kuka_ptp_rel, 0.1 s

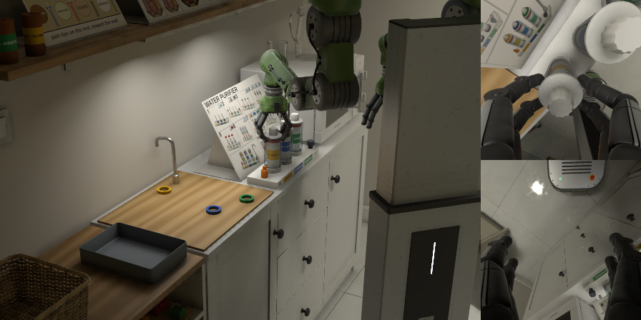R joints -13 -44 77 85 106 163 30, 367 -130 1031, 0 0 -100, 0 100 0, 126, tips 18 -74 147, 18 74 147, -18 74 147, -18 -74 147. L joints 1 -9 69 39 138 123 -140, 528 205 956, 0 0 -100, -11 -99 0, 43, tips 19 29 146, 18 -30 146, -18 -29 146, -18 29 146. Torso joints 828. Base. Camera -1525 891 1749, 89 -25 -38, -27 -96 -1

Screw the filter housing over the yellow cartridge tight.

L: PTP_REL {A1 0.09, A2 -0.32, A3 0.81, A4 -0.77, A5 0.47, A6 -0.57, A7 -6.80}
L: GRIP(28.4)
